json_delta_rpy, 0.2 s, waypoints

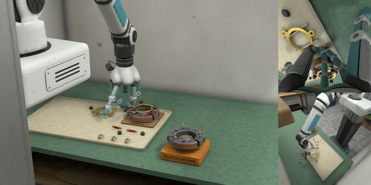R 700 169 27, -1 0 -100, 28 -96 -1, 6, tips 0 -11 147, 109 -35 133, 7 8 147, -7 9 147, -112 -36 130. Base. Camera -559 -677 667, 79 49 -37, 52 -85 -2

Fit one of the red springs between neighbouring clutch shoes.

{"arm": {"position": {"x": -0.5, "y": -0.4, "z": -6.2}, "rotation": {"roll": 0.0, "pitch": -0.2, "yaw": 0.0}, "grip": 0.03, "index": {"index_x": 3.8, "index_y": -1.2, "index_z": -3.9}, "middle": {"middle_x": -1.5, "middle_y": -0.8, "middle_z": -1.0}, "ring": {"ring_x": 1.1, "ring_y": 0.3, "ring_z": -0.5}, "little": {"little_x": -1.3, "little_y": -0.4, "little_z": -1.4}}}
